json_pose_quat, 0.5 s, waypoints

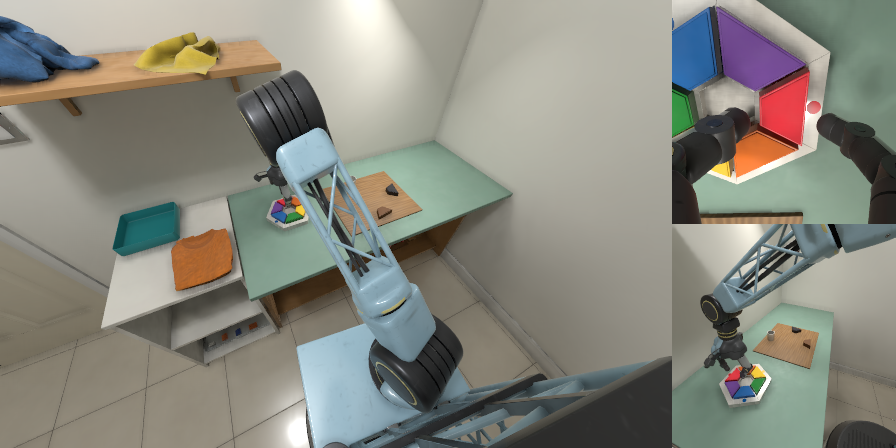R 806 170 63, 4 0 -100, 99 11 4, 55, tips 0 -40 176, 30 113 167, 0 38 178, -30 113 167. Camera 15 180 742, 63 -20 -75, -30 -95 0
{"arm": {"position": [0.806, 0.170, 0.063], "rotation": [0.015, 0.666, 0.745, 0.015], "gripper": 0.055, "thumb": [0.000, -0.040, 0.176], "index": [0.030, 0.113, 0.167], "middle": [0.000, 0.038, 0.178], "ring": [-0.030, 0.113, 0.167]}}

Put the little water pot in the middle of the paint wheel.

{"arm": {"position": [0.816, 0.071, 0.101], "rotation": [0.013, 0.677, 0.736, 0.014], "gripper": 0.059, "thumb": [0.000, -0.042, 0.176], "index": [0.030, 0.121, 0.161], "middle": [0.000, 0.040, 0.178], "ring": [-0.030, 0.121, 0.161]}}
